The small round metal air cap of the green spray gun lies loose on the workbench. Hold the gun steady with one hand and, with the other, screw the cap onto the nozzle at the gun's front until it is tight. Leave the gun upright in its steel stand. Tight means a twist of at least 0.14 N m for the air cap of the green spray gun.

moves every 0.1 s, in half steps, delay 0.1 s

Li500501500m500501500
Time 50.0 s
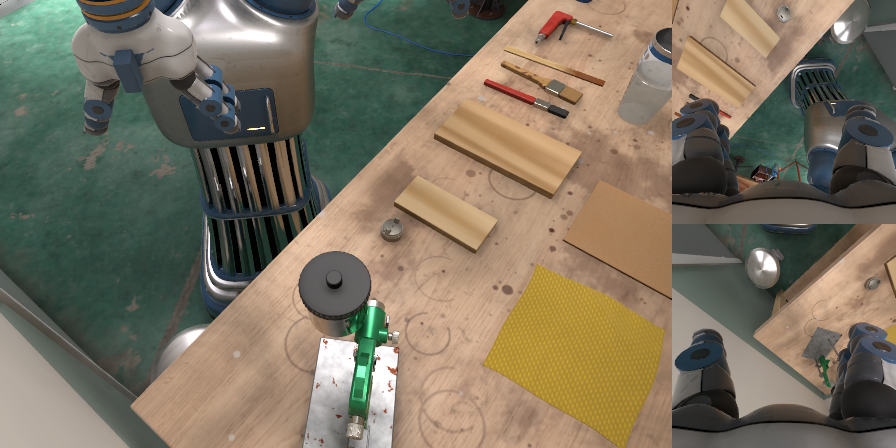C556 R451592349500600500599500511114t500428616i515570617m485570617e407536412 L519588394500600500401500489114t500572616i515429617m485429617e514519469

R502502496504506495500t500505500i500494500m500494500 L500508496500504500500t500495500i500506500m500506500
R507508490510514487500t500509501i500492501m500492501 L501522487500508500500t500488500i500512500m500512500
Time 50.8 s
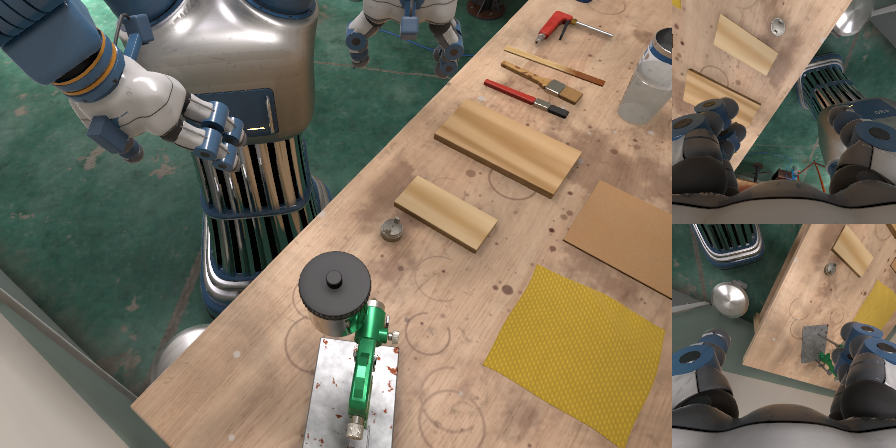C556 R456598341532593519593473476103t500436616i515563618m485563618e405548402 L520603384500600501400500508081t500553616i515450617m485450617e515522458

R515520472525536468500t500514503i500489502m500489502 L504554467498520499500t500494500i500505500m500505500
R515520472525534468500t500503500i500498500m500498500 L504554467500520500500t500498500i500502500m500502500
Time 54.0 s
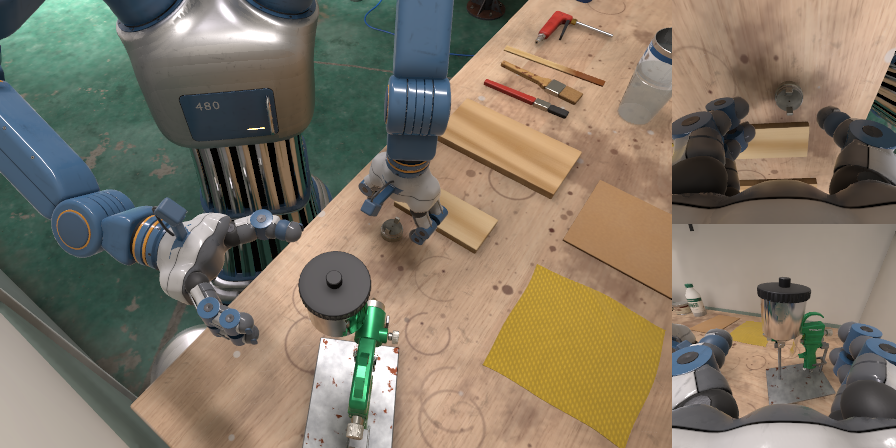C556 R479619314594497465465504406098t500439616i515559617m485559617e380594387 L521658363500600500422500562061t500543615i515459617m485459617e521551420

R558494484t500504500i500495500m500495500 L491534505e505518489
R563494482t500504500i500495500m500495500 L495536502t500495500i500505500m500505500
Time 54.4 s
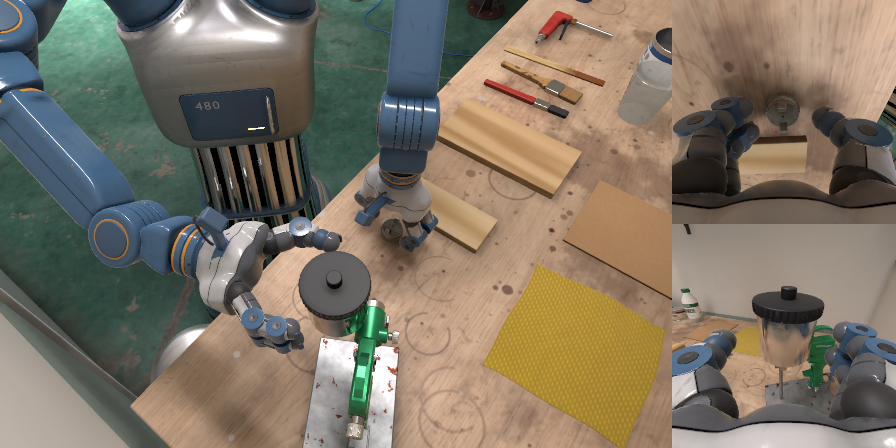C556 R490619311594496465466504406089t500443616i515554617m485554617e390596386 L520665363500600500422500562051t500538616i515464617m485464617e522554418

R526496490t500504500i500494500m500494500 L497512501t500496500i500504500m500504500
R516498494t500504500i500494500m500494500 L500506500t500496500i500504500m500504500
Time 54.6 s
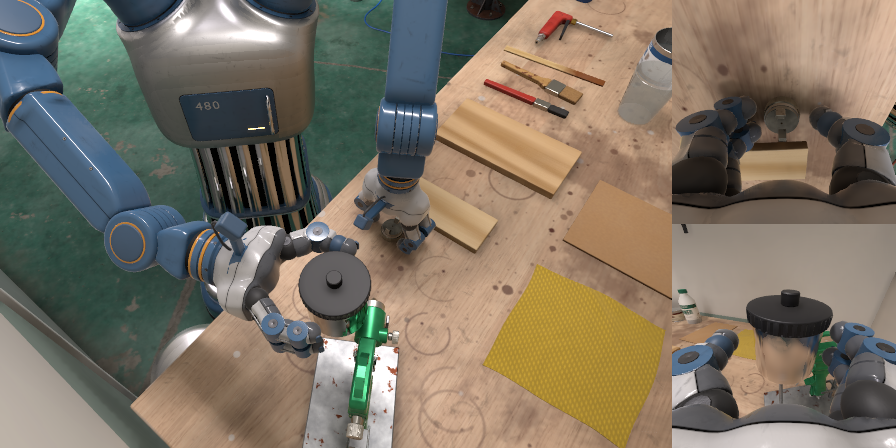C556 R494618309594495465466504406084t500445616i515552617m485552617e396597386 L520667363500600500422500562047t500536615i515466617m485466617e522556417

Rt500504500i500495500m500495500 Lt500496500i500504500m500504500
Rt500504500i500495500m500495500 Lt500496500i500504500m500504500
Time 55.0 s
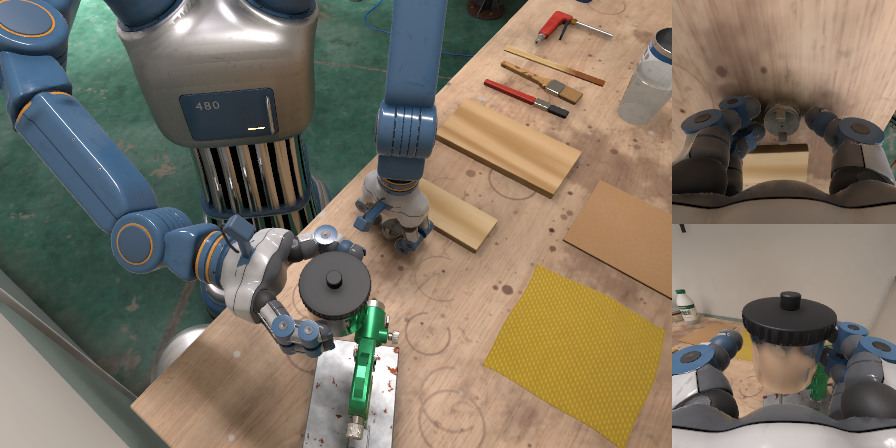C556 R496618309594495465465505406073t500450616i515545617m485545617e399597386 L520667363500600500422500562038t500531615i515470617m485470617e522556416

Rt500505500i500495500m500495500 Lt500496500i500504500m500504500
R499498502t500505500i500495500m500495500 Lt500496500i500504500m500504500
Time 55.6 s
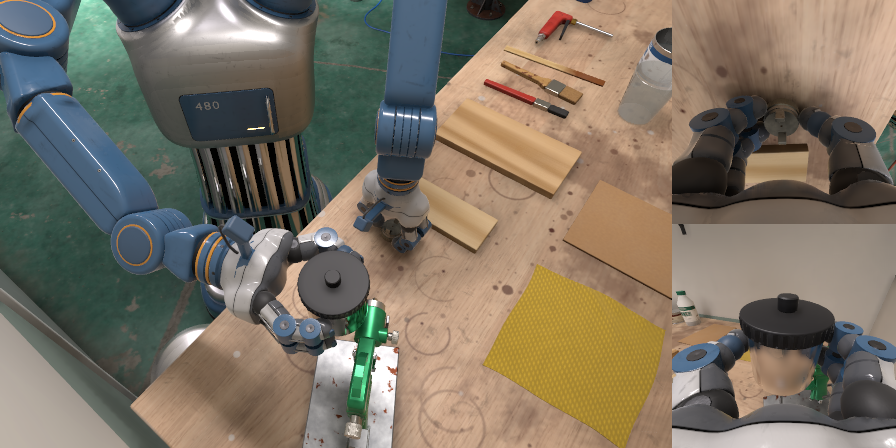C556 R496618309594495465465505406064t500457616i515543618m485543618e399597386 L520667363500600500422500562028t500526616i515475617m485474617e522556416

Rt500505500 L499496502t500497499i500502499m500503499
Rt500504499i500495500m500495500 L499480502497500501500t500491496i500505497m500507497
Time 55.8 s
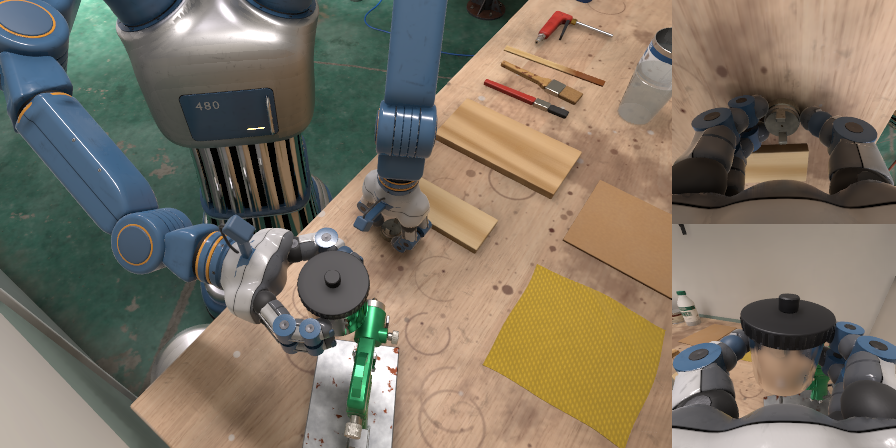C556 R496618309594495465465505406062t500459616i515544617m485544617e399597386 L520667363500600500422500562029t500527616i515477618m485474617e522556416

Rt500509498i500490499m500490499 L500458500490500502500i500503498
Rt500513496i500486498m500486498 L499440493476500505500t500493498m501506498
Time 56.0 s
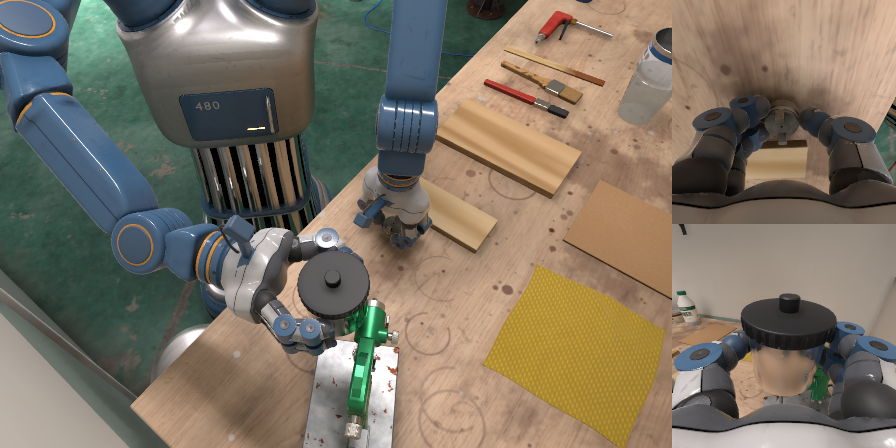C556 R496618309594495465465505406060t500460616i515543617m485543617e399597386 L520663363499600497422501562025t500524615i516479616m484475617e522553419

Ri500488498 L494432484464500506500t500494497i499502499m502507497
Rt500515496i500487498m500487498 L491442476453500507500t500493497i499503499m502509497
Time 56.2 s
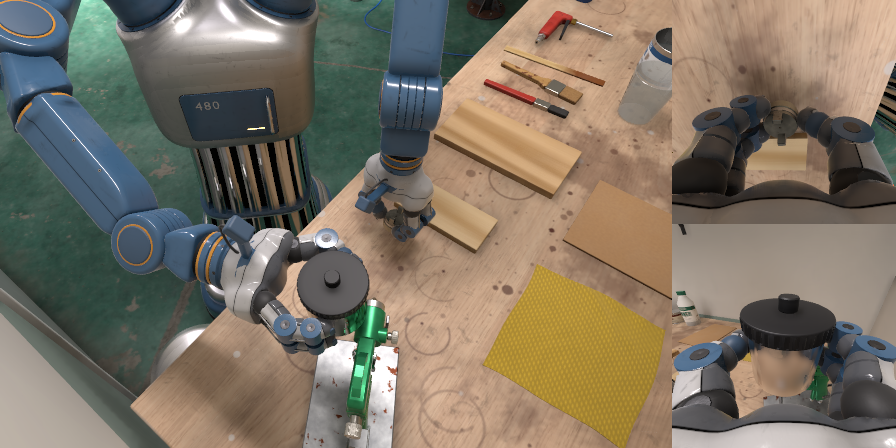C556 R496618309594495465465505406059t500460616i515542617m485542617e399597386 L519655361497599484422508562024t500524615i516479616m483474617e523546425

L492456470446502509500
L492464470445502510500t500492496i499504498m503510496
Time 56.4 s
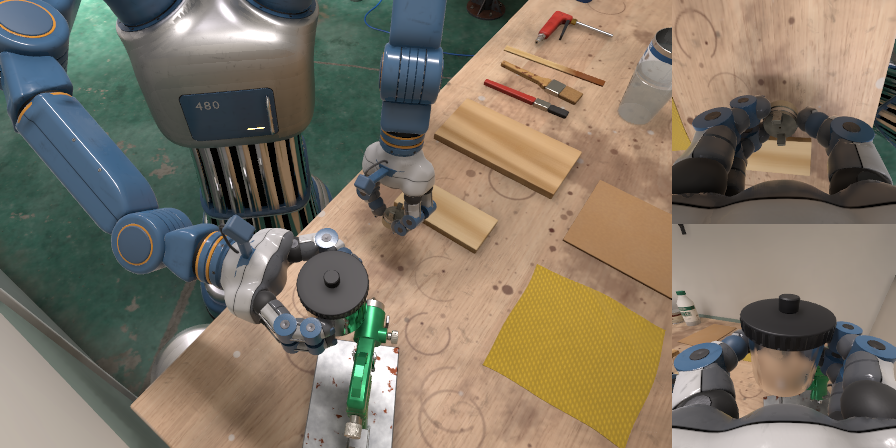C556 R496618309594495465465505406059t500461616i515542617m485542617e399597386 L518650358494593464422518559024t500523615i516479616m483474617e524542429

L491464467444500512500t500491496i499505498m503511496
L491466467442500511500t500490495i499506497m503512495
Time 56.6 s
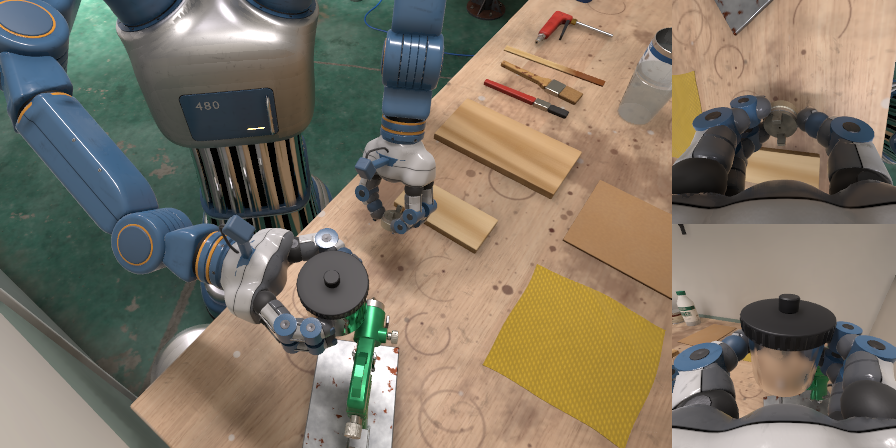C556 R496618309594495465465505406059t500461616i515542617m485542617e399597386 L518647355492586450421525556024t500523614i516479616m483475617e524541431

L491466467443502510500
L491466467443502510500t500490495m503513494
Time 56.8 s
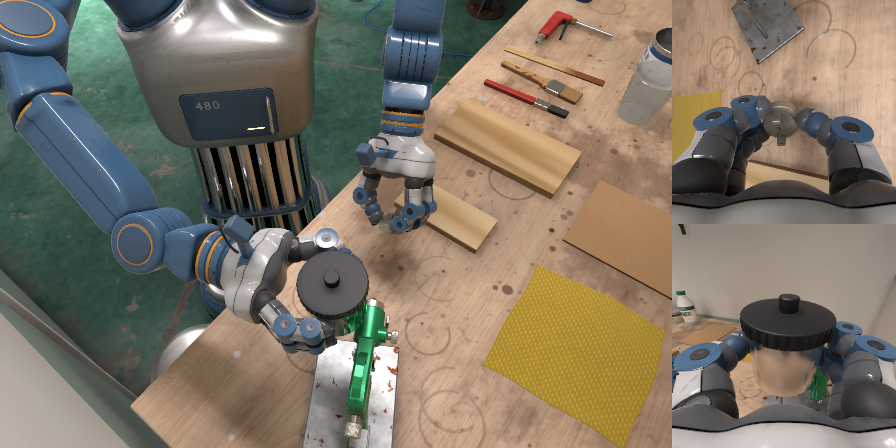C556 R496618309594495465465505406059t500461616i515542617m485542617e399597386 L517644351488573432420534550023t500523614i516480616m483475617e526541433

L491466467443502510500i498505498e517528486
L491466467443500510500
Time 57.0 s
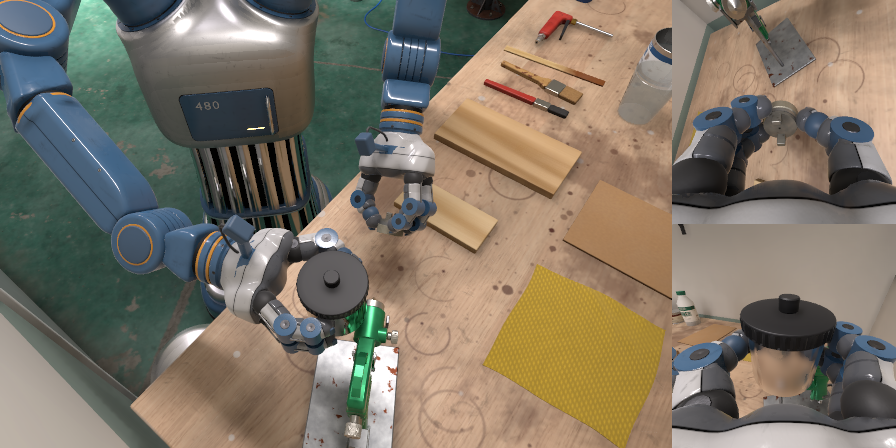C556 R496618309594495465465505406059t500461616i515542617m485542617e399597386 L515639347485552416419542540023t500523614i516480615m483475617e528544432

L490470465443500510500
L490474458446502509500
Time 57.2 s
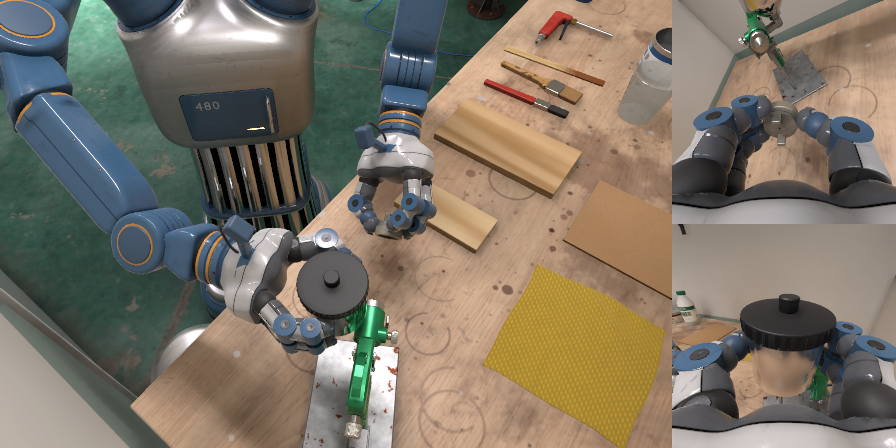C556 R496618309594495465465505406059t500461616i515542617m485542617e399597386 L514636344484538409418546533023t500523614i516480615m483475617e529546430

L491480457453502507500i497504498m505513494
L490486463464500506500
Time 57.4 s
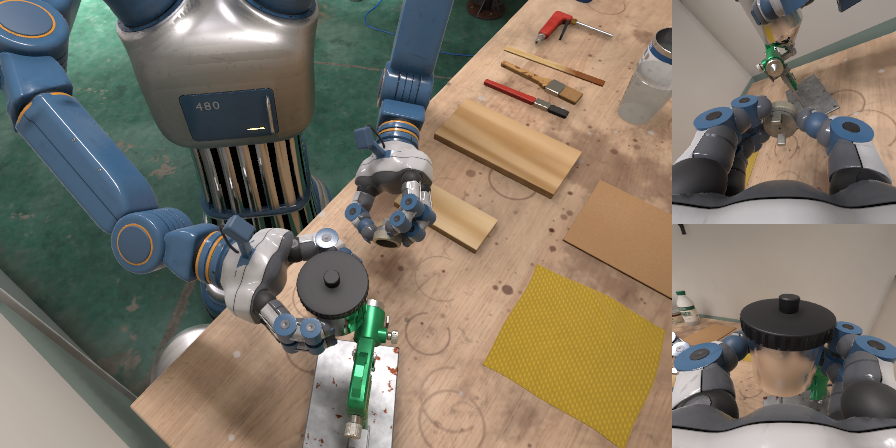C556 R496618309594495465465505406059t500461616i515542617m485542617e399597386 L514634339482519403417549525023t500523614i516480616m483475617e532553427

L493492473476500505500
L498496486488500503500
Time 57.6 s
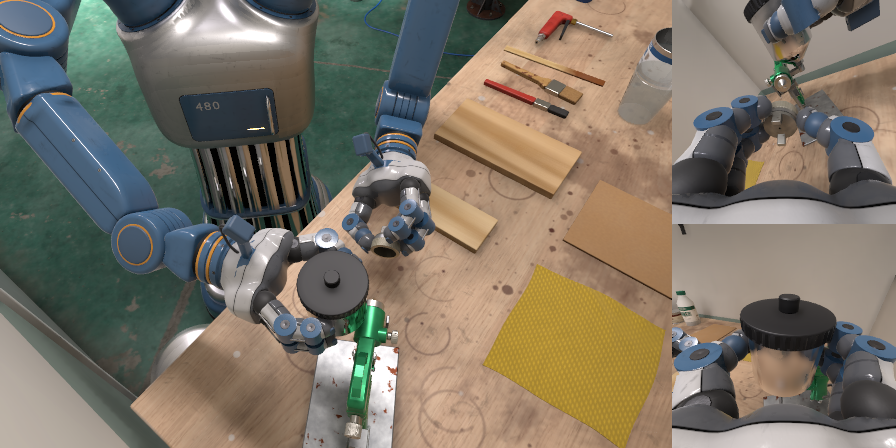C556 R496618309594495465465505406059t500461616i515542617m485542617e399597386 L512632335482505402415550518023t500523614i516480616m483475617e533561422

hold
hold
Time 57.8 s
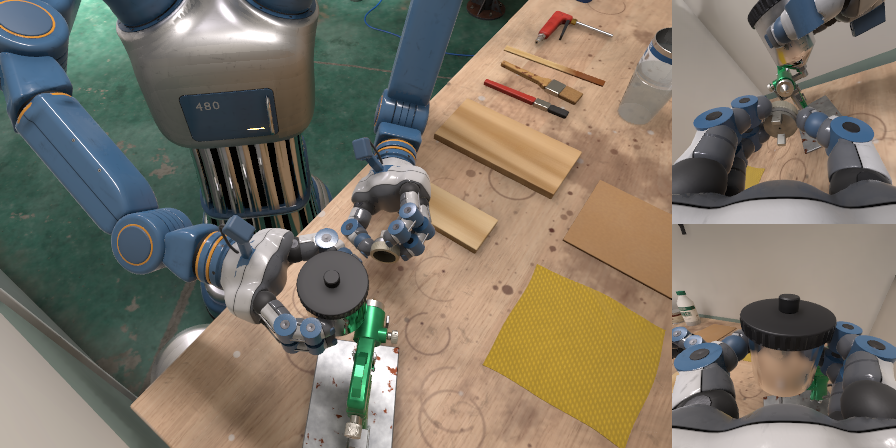C556 R496618309594495465465505406059t500461616i515542617m485542617e399597386 L513632334482504402415550517023t500523614i516480616m483475617e533562422

hold
hold
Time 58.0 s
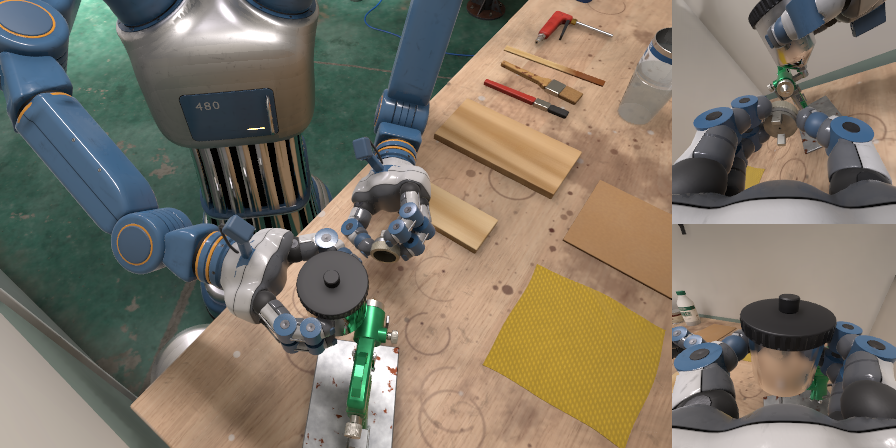C556 R496618309594495465465505406059t500461616i515542617m485542617e399597386 L513632334482503402415550517023t500523614i516480616m483475617e533562422

L490500478500498500500
L483498455498494499500i496504499m506513494
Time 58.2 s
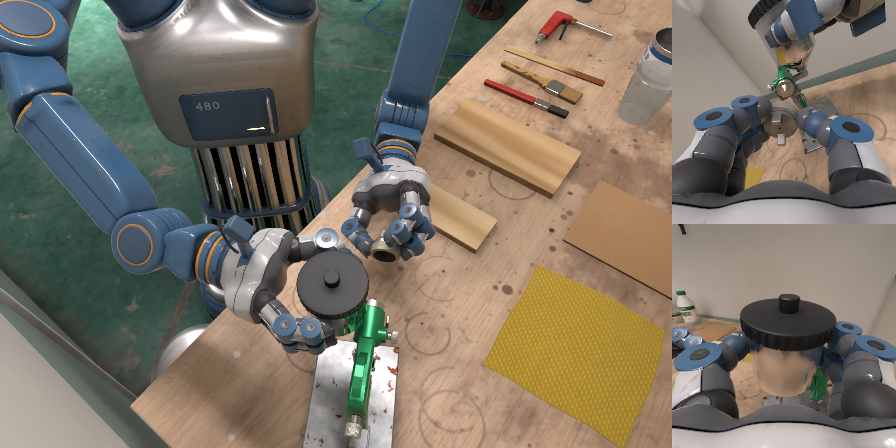C556 R496618309594495465465505406059t500461616i515542617m485542617e399597386 L513633334483504402415550517023t500523614i516480616m483475617e534562422

L479498444498494499500
L483500446500496500500
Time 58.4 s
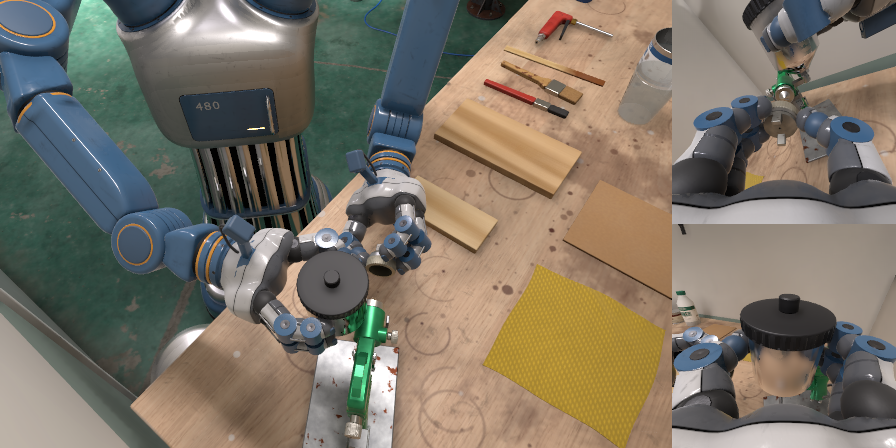C556 R496618309594495465465505406059t500461616i515542617m485542617e399597386 L510632327485503401415550515023t500523614i516480616m483475617e532564419

L490500458
L495500472
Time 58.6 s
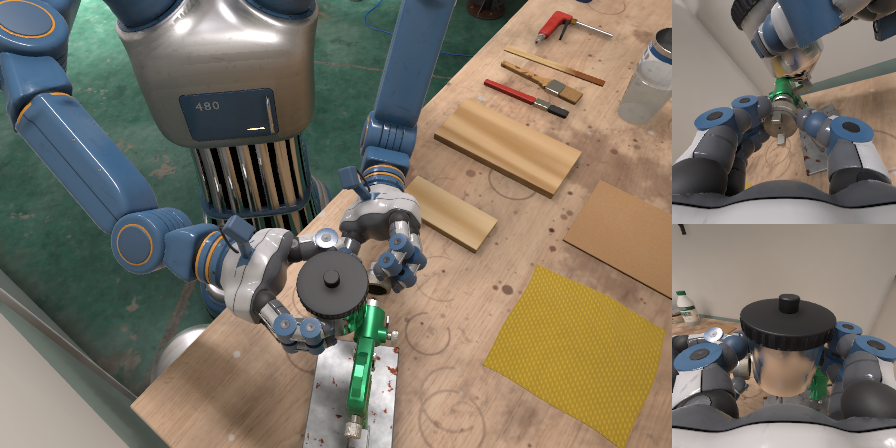C556 R496618309594495465465505406059t500461616i515542617m485542617e399597386 L508633321486503401415550514023t500523614i515480616m483475617e529566415

L497500483502500505500
L498500490503500512500i496504498m507514494
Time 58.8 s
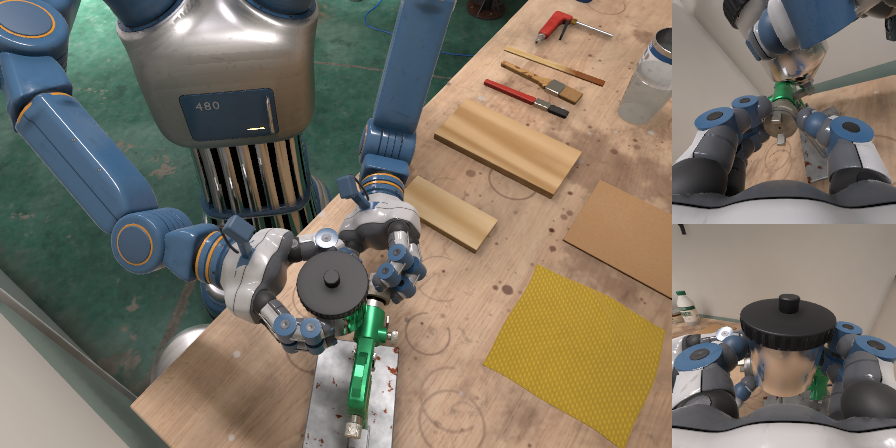C556 R496618309594495465465505406059t500461616i515542617m485542617e399597386 L508633319486503401414550514023t500523614i515480616m483475617e528567415

L500496496503498523500
L500494500506498531500
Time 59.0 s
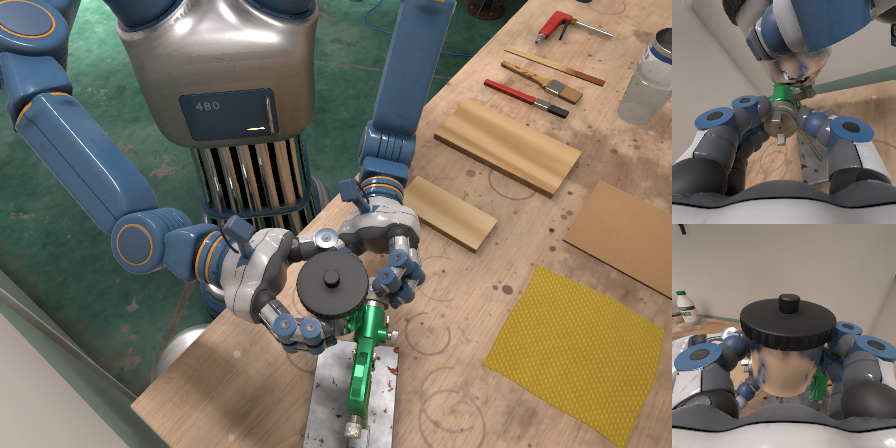C556 R496618309594495465465505406059t500461616i515542617m485542617e399597386 L508633318486503401411544514023t500523614i516480616m484475617e528568415

L500496500507498534500t500492497i495503499m507513494
L500496500506498536500t500494498i495501499m507511495
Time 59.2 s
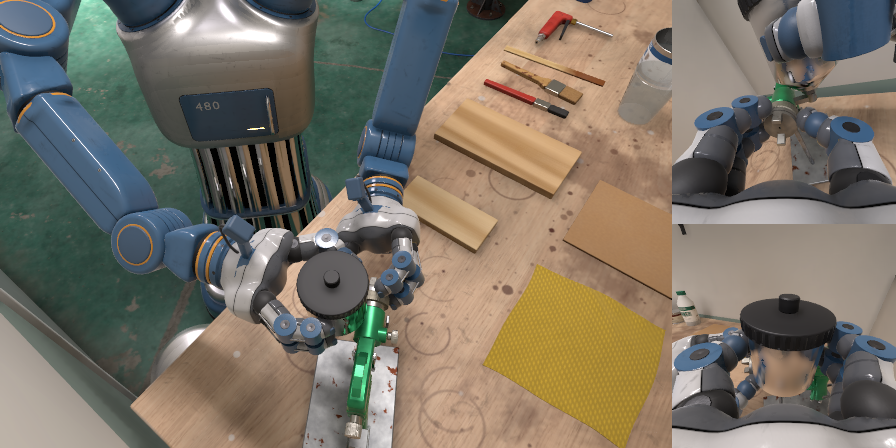C556 R496618309594495465465505406059t500461616i515542617m485542617e399597386 L508632318486504401405529514023t500523614i515480616m484475617e530568416

L499498502506500536500
L499498502506500536500t500493497
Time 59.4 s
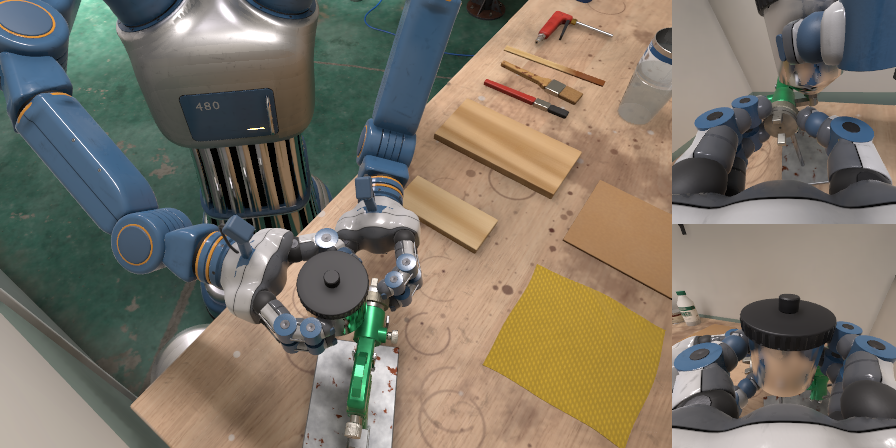C556 R496618309594495465465505406059t500461616i515542617m485542617e399597386 L508632318486504401403518514024t500524615i515480616m484475617e531569416

L501498498506500531500
L500498496505500524500
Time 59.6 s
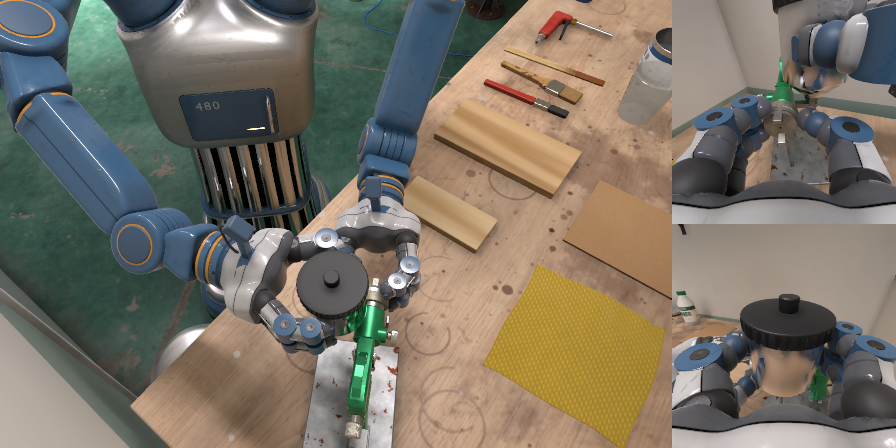C556 R496618309594495465465505406059t500461616i515542617m485542617e399597386 L508632318486505401401505514024t500524615i515480616m484475617e533570417

L498498495
L498498495
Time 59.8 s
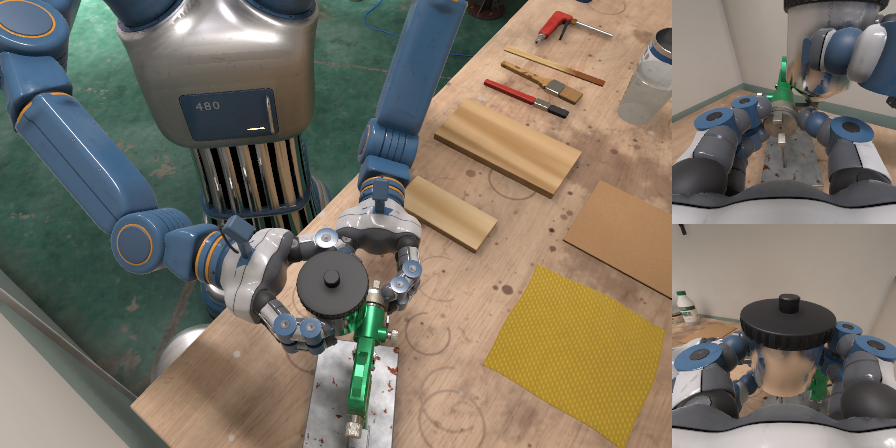C556 R496618309594495465465505406059t500461616i515542617m485542617e399597386 L508632317486505401401497514024t500524615i515480616m484475617e534570418

Lt500492496i495502499m507512494
Lt500491496i495503499m507513494
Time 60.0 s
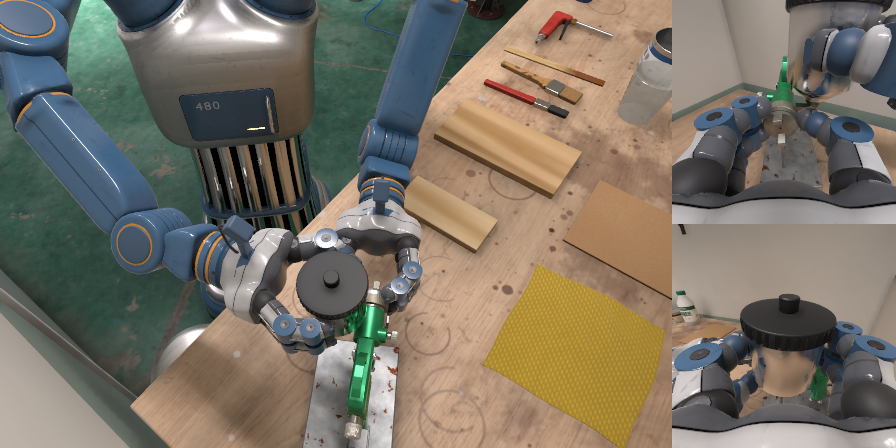C556 R496618309594495465465505406059t500461616i515542617m485542618e399597386 L508632317486505401401497514024t500524615i515480616m484475617e534571417

Lt500489495i495504498m507514493
hold
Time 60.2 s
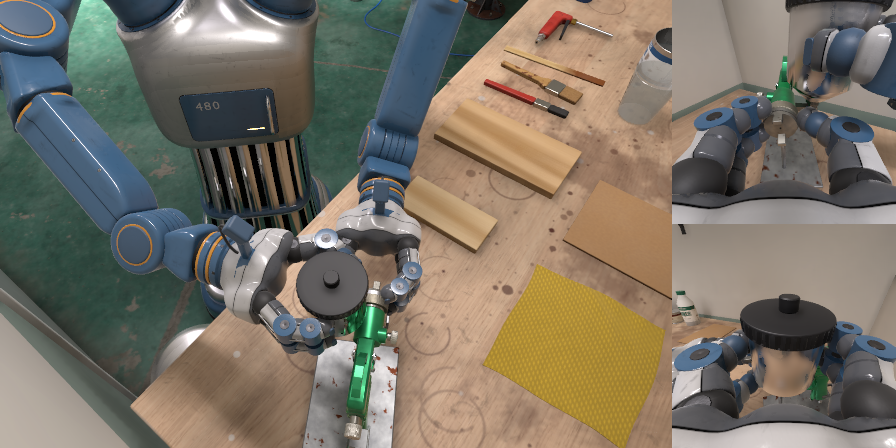C556 R496618309594495465465505406059t500461616i515542617m485542618e399597386 L508632317486505401401497514023t500523615i515480616m484475617e534571417

L499498497499500493500
L499500497491506457500m508514493e480494487
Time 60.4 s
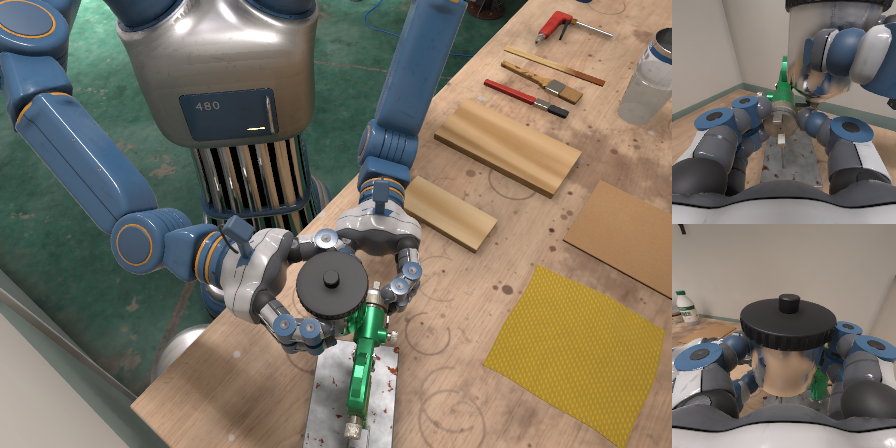C556 R496618309594495465465505406059t500461616i515542617m485542618e399597386 L508632316486505401401499514023t500523615i515480616m484475617e534570417

L499502497482512417500
L497502497480510399500
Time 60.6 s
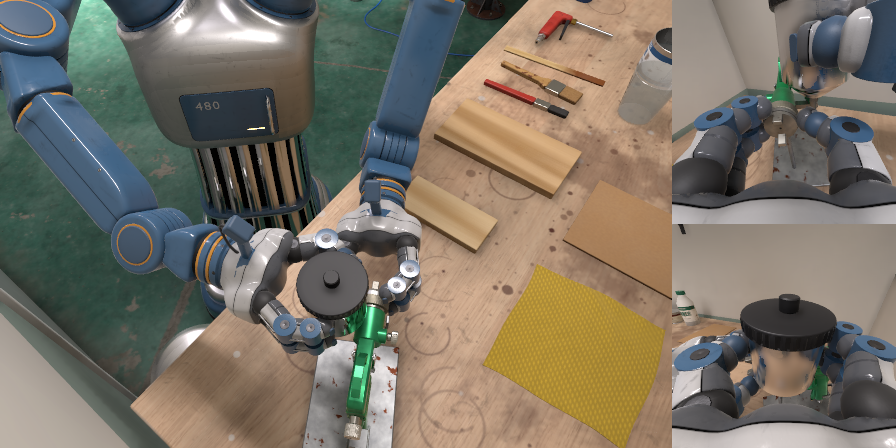C556 R496618309593495465465505406059t500461616i515542617m485542618e399597386 L508633316484504401403520517023t500523615i515480616m484475617e532570416

L497502497479506394500
L499502497479504394500
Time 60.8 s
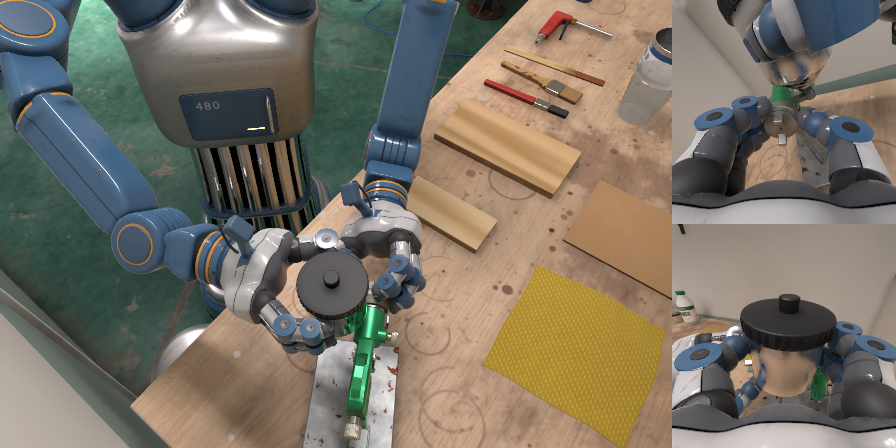C556 R496618309593495465465505406059t500461616i515542617m485542618e399597386 L508633316482504402425564516023t500523615i515480615m484475617e526568413

L499502497479504394500
L501502498479504394500
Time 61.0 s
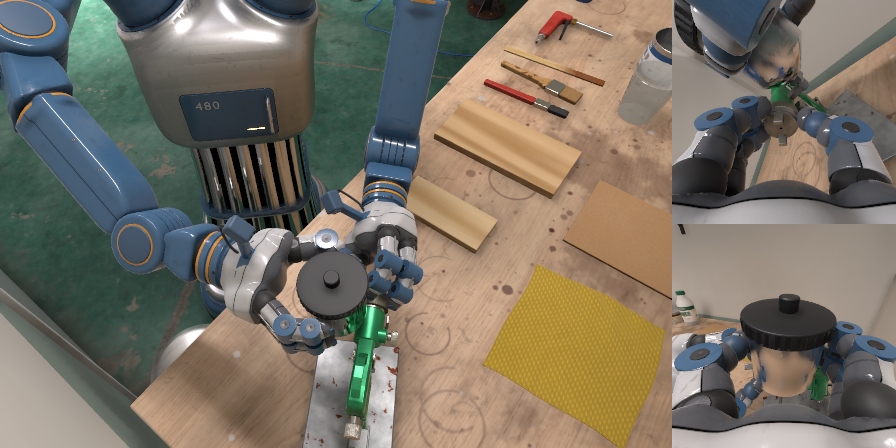C556 R496618309593495465465505406059t500461616i515542617m485542618e399597386 L508634316482503402447584513023t500524615i515480615m484475617e524567412

L501500498479504394500e448490479
L501500498480504393500i495503499
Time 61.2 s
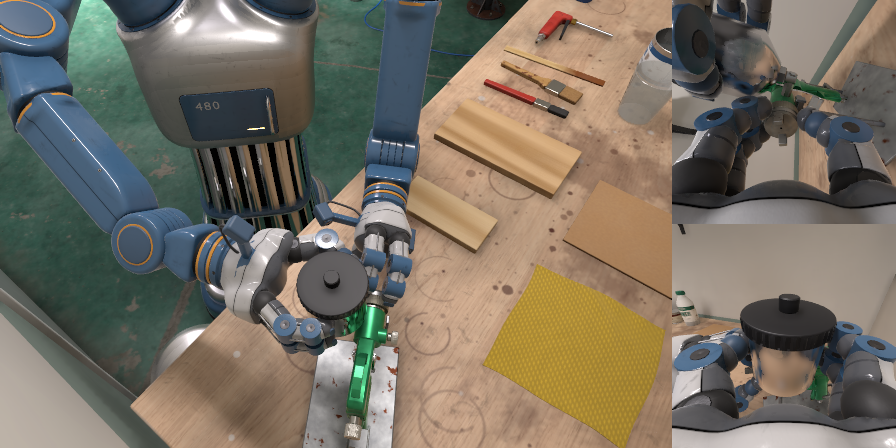C556 R496618309593495465465505406059t500461616i515542617m485542618e399597386 L508634316482503402483598506023t500524615i515480615m484475617e520566410

L503500499480502393500
L503498499479502394500
